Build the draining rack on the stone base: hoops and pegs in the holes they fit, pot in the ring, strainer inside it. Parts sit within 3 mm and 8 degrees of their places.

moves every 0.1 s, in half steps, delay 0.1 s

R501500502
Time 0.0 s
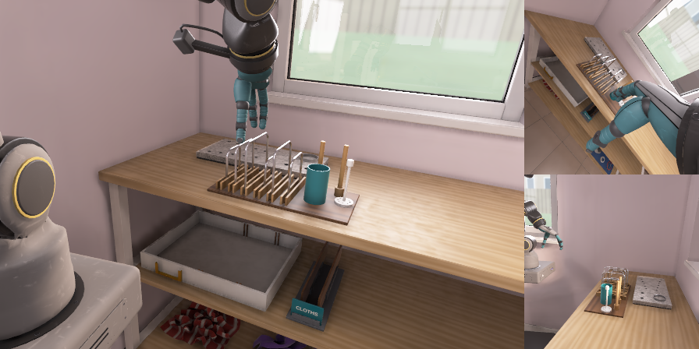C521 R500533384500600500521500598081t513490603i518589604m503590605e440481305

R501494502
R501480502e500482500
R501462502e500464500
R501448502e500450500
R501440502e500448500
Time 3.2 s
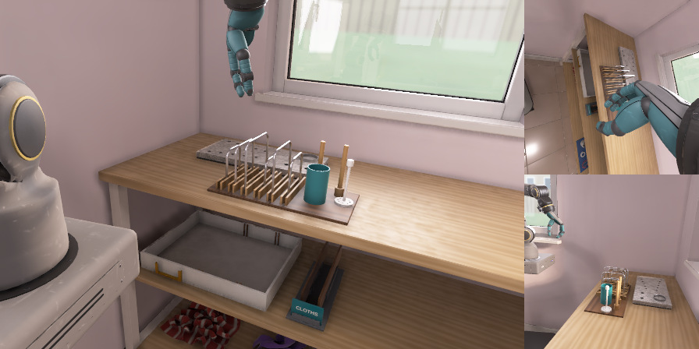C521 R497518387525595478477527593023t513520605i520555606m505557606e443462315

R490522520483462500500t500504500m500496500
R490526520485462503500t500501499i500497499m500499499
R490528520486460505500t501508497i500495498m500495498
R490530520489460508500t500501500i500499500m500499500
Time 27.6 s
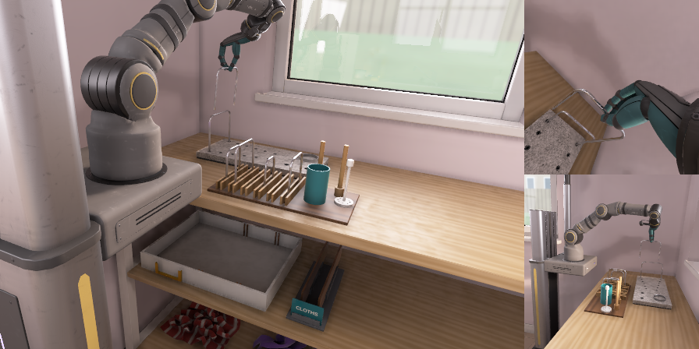C521 R475523533490599511408487537002t513532604i518546603m503546603e463483455

hold
hold
R503498500
R504498499
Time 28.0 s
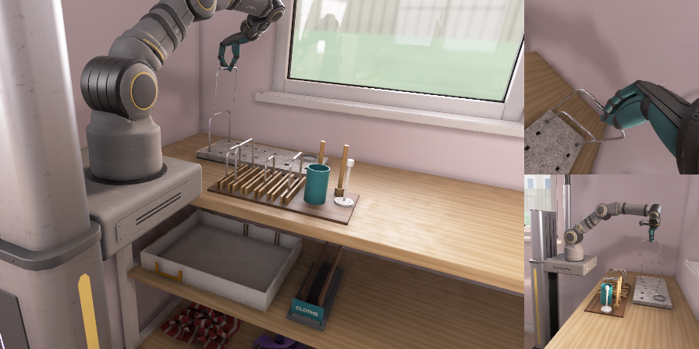C521 R475523533490599511408487537002t513532604i518546603m503546603e463483455

hold
hold
hold
R504512504500498500500
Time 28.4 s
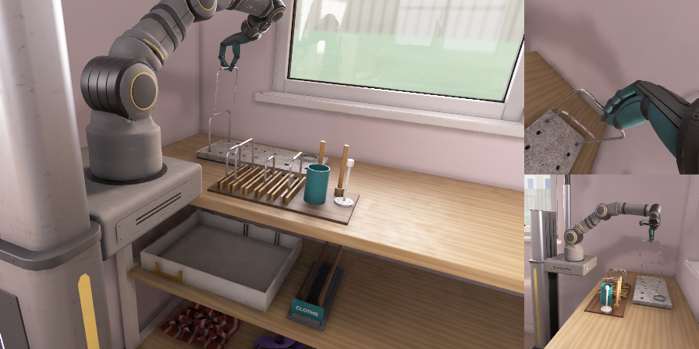C521 R475523533490599511408487537002t513532604i518546603m503546603e463483455

R510530510
R517560517501496499500
R524584521504496499500
R523604520504496499500
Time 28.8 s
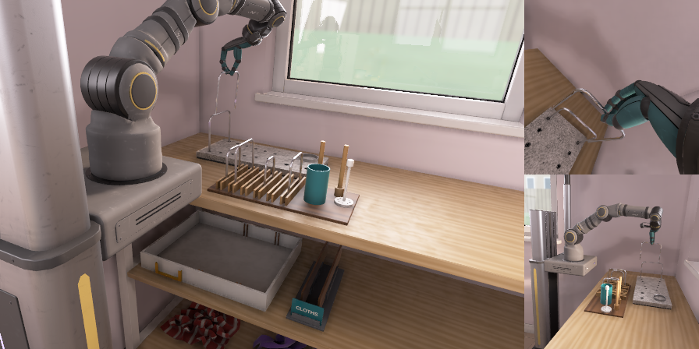C521 R477529535490599511407487535002t513532604i518546603m503546603e465488458

R517610517
R510604513
R504592507
R503570503
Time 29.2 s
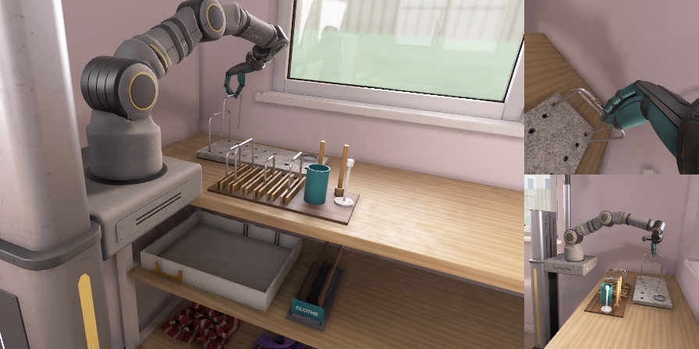C521 R480548538490599513407487534002t513532604i518546603m503546603e468495461

R500546500
R500524500
hold
hold
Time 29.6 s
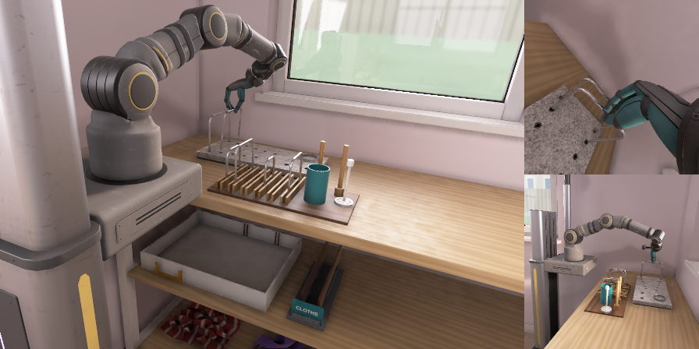C521 R480557538491599513407487534002t513532604i518546603m503546603e468497462

hold
R500502500e493502504
R499506499
R499510499
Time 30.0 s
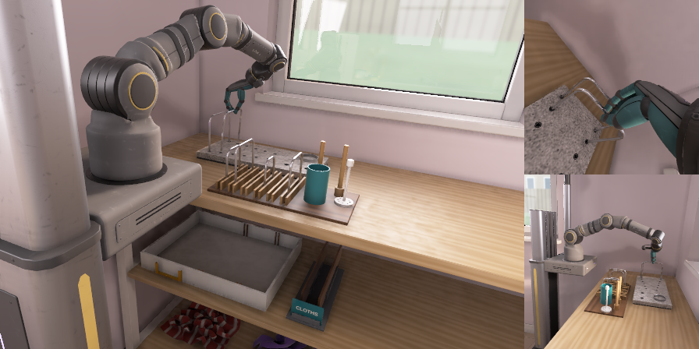C521 R480557538491599513407487534002t513532604i518546603m503546603e467497463

R500512500500502500500
hold
hold
hold
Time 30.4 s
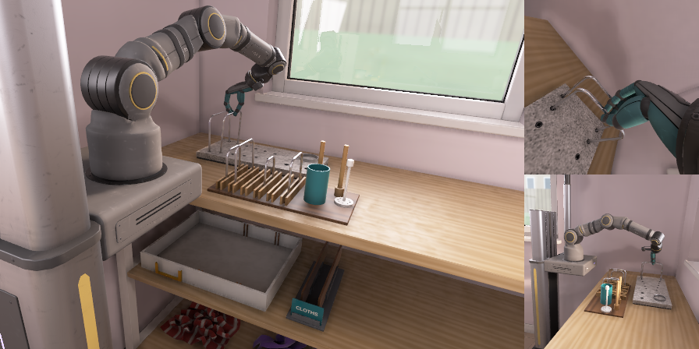C521 R480559538491599513407487535002t513532604i518546603m503546603e467498463

hold
R494504500500502500500
R490510502500504500500
R487514502500506500500
R490516502500506500500
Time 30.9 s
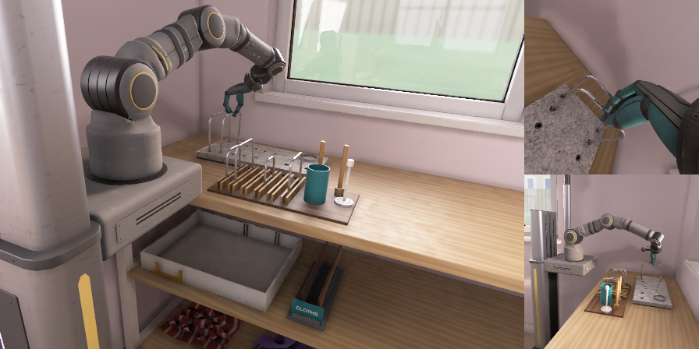C521 R479560538491599513408487536002t513532604i518546603m503546603e466497463

R494514500500506500500
R497510500500506500500
R500504500
hold
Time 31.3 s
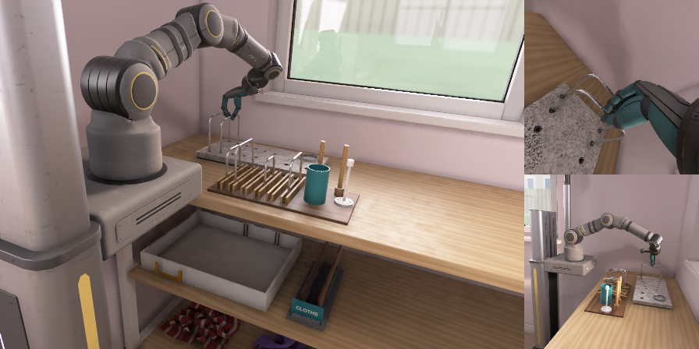C521 R477563539492599513409487540002t513532604i518546603m503546603e466496463

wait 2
Rt500498500i499502500m500502500
Rt500499499
hold
Rt501499499i500502500m501502500
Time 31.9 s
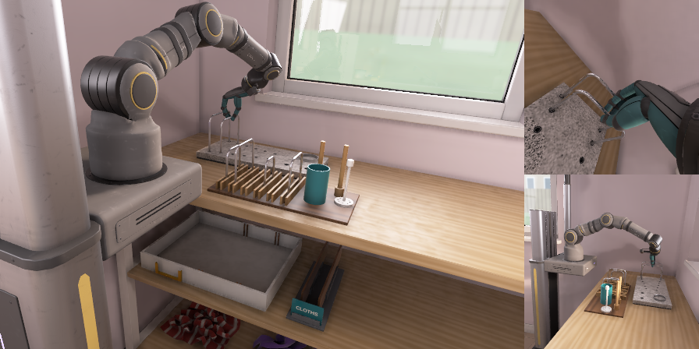C521 R477563539492599513409487540005t513531603i517548603m503549604e466496463

R500500500t501497500m500502500
Rt500495501i501502500
Rt499497501i501504501m500503500
Ri500502501m500502501
Ri500499500
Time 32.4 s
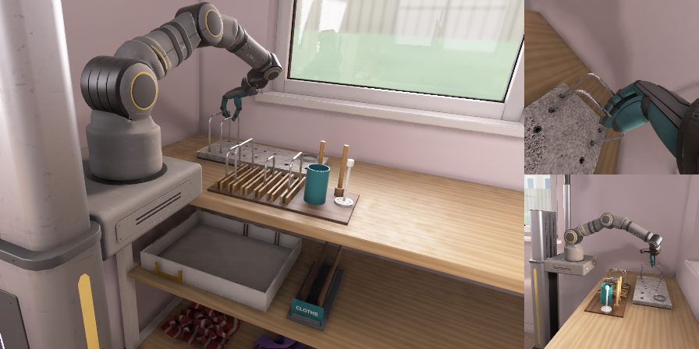C521 R477563539492599513409487540012t513527604i518551603m503551603e465496463

Rt499500500i500498500m500500501
Ri500498500m500500501
hold
hold
R501484499
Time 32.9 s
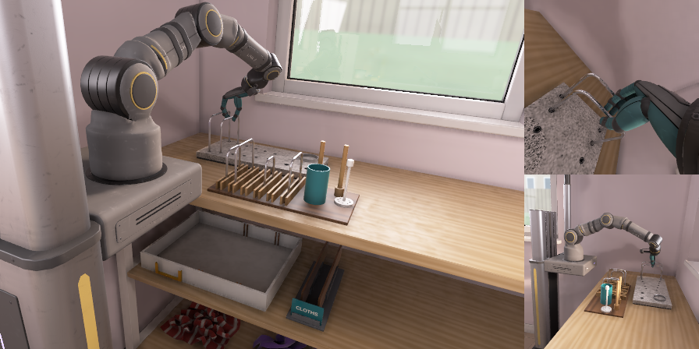C521 R477563539492599513409487540012t512527604i518550604m503552605e465496463

R503468497
R504442487
R508428472
R516440440
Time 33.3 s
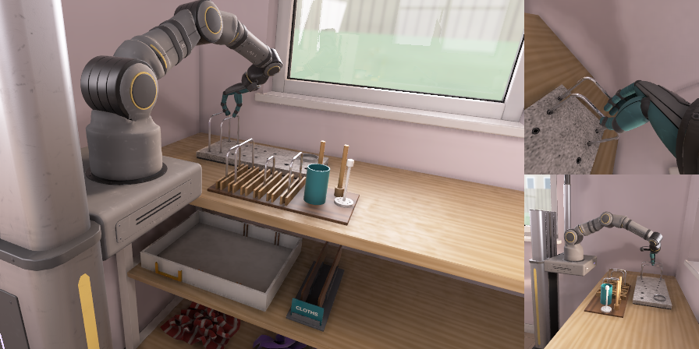C521 R478557538492599513409487540012t512527604i518550604m503552605e465491460

R526464411499498501500
R531484391
R533494384496498501500
R533498381e492452451
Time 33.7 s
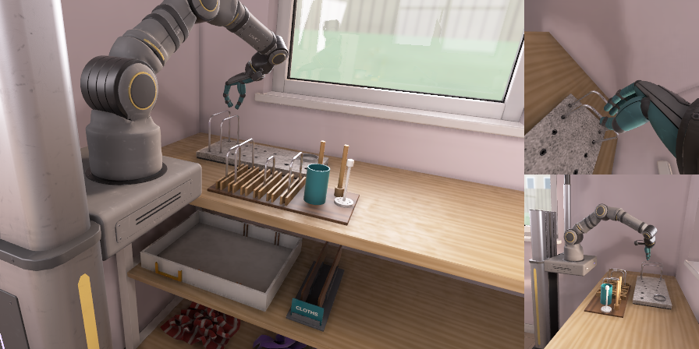C521 R482550522491599513409487540012t512527604i518550604m503552605e464479451

R533498381496496501500
R533498381
R534498382
R533498384
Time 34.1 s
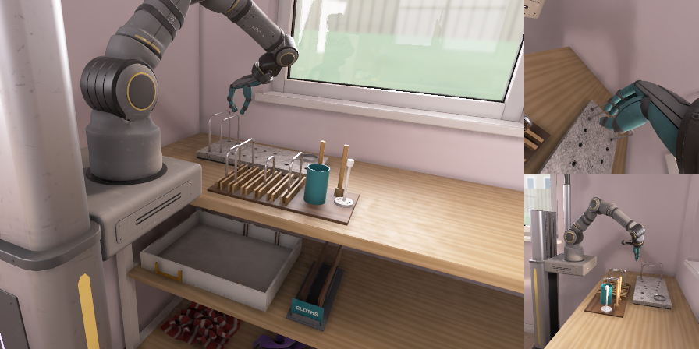C521 R488550502491599512409487538012t512527604i518550604m503552605e463472442

R531498385496498501500
R529498396
R525498412
R518498436497498500500
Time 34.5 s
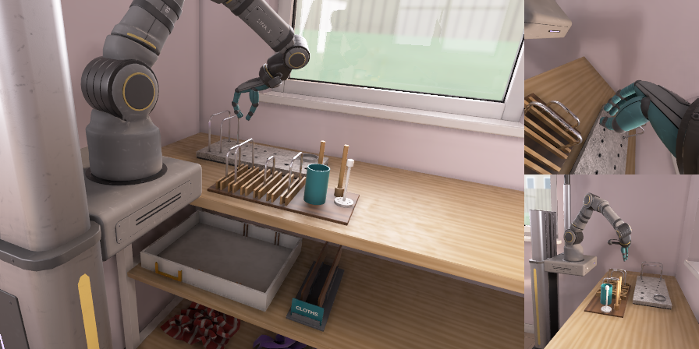C521 R493549482490599511408487538012t512527604i518550604m503552605e463469435

R514498457
R508500477
hold
hold
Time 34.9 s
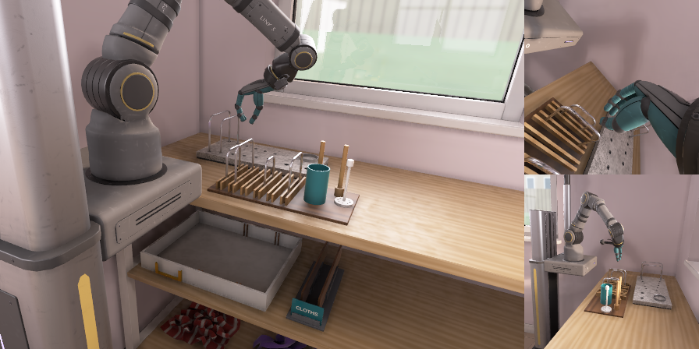C521 R495549475490599510408487538012t512527604i518550604m503552605e463468434

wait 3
R499500501
hold
R500500503
hold
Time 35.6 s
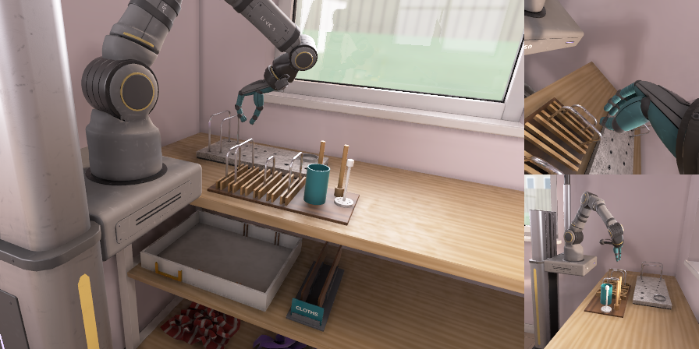C521 R495549475490599510408487538012t512527604i518550604m503552605e463468434

hold
hold
R499516501t501499500i502504502m502501500
R497536500
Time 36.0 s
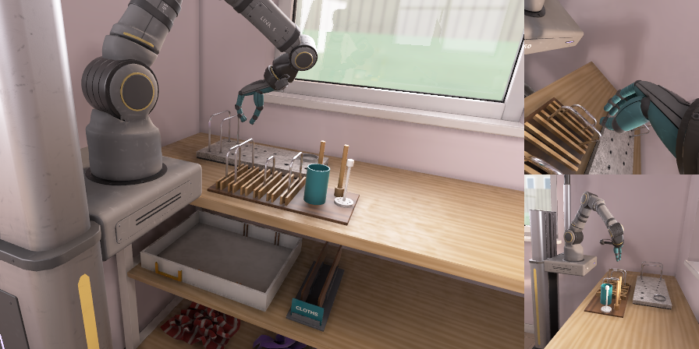C521 R495550475490599510408487538012t512527604i518550604m504552605e464468434

R496560501500498500500
R497572500i501501500
R497566500
R500548500
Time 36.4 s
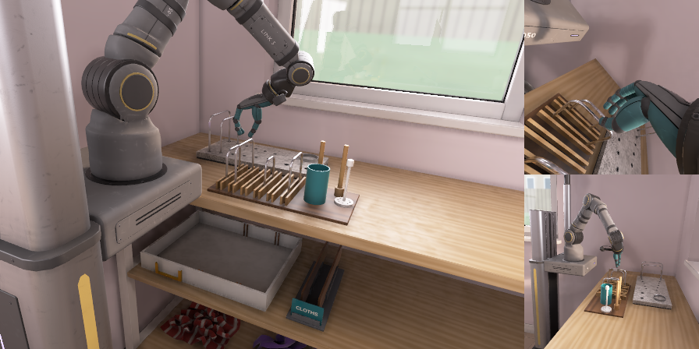C521 R494561475490599510408487537015t513526604i520553605m505553605e467472438

R500526500
hold
hold
hold
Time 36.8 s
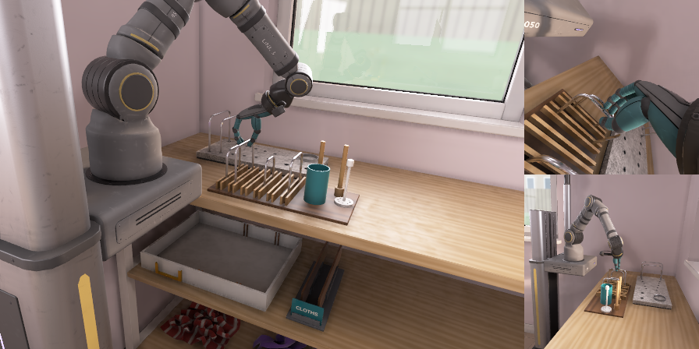C521 R494565475490599510408487537014t513526604i520553605m505553605e468473439

Rt500501501i499498500m499498500
Rt500503500i499496499m499496498
Rt500504500
Rt501506499i499496499m499496498
Rt501506499i499496499m499496498
Rt501506499i499496499
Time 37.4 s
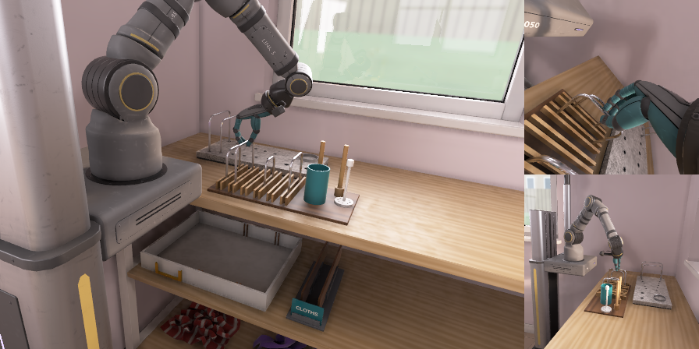C521 R494565475490599510408487537005t513531604i519548604m504548603e468473439

Rt501506498i499496498m500496498
Rt500507498
Ri499496499
Rt500507498i499496498
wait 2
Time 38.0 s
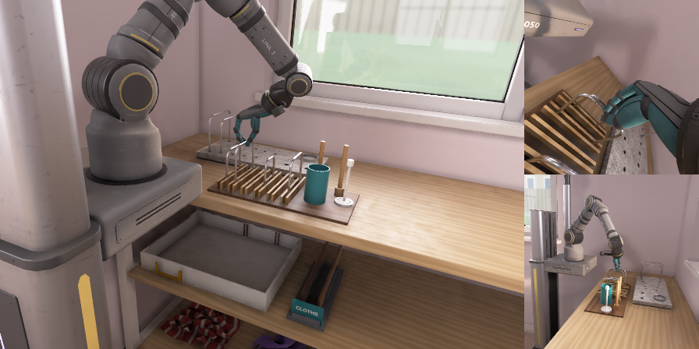C521 R494565475490599510408487537002t513532604i517547603m504547602e468473439

R500486500
R500470500e487490496
R500448500
R501430501
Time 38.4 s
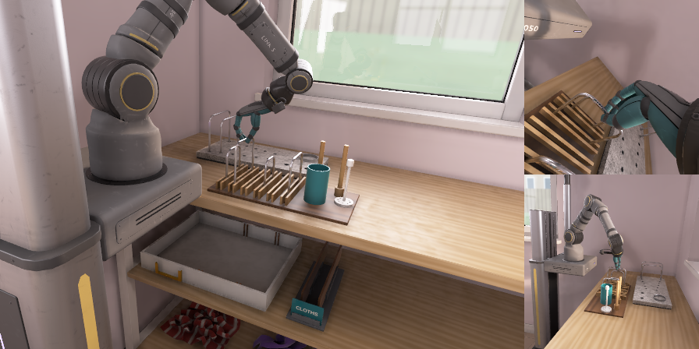C521 R494560475490599510408487537002t513532604i517547603m504547602e466471438

R501408501
R503388500
R501376499
R499374504
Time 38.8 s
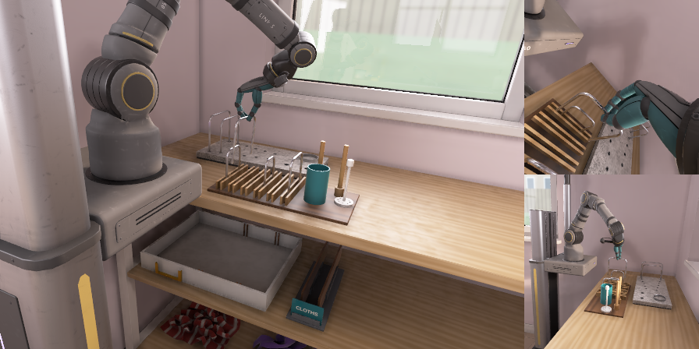C521 R494542475491599510408488537002t513532604i517547603m504547602e461466431

R485388527
R469412557
R453446585
R443476604501500501500
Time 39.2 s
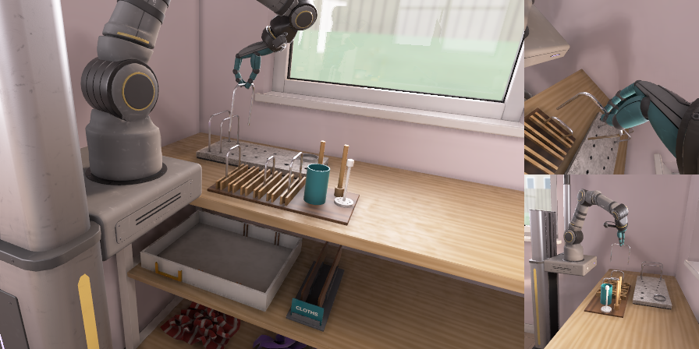C521 R490525483490599509408488537002t513532604i517547603m504547602e457464429

R437494612
R436500614
R436502614
R436502614
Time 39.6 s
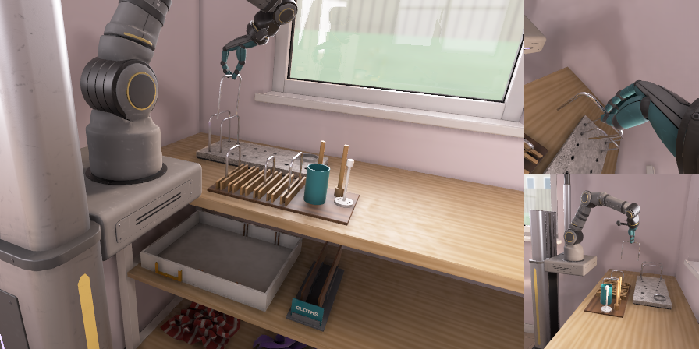C521 R479525503490599509408487537002t513532604i517547603m504547602e456466436

R436502614
R435502615503502500500
R438502615e492542565
R439500614
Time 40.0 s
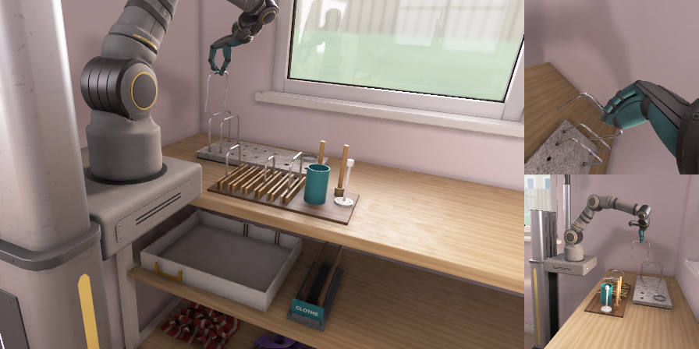C521 R467525523490599510408487537002t513532604i517547603m504547602e456472446

R443500604503500500500
R450502588
R464502565
R476502544
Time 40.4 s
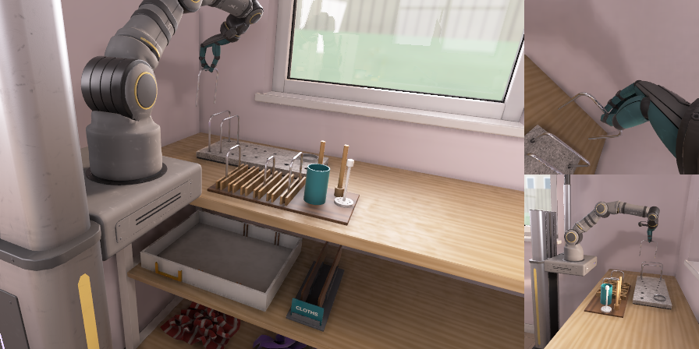C521 R458525539490599510408487537002t513532604i517547603m504547602e456482457

R489500526
hold
hold
R501498499
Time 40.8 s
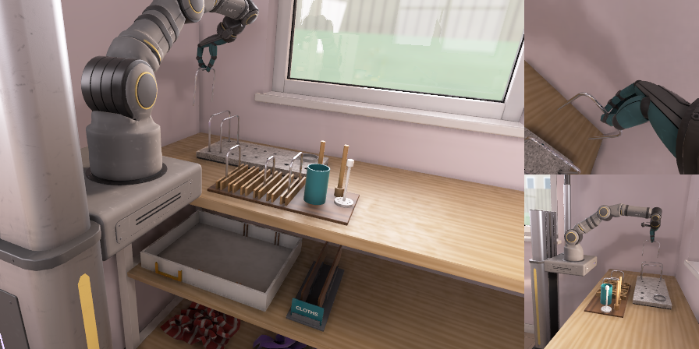C521 R456525543490599511408487537002t513532604i517547603m504547602e456484459

hold
hold
hold
hold
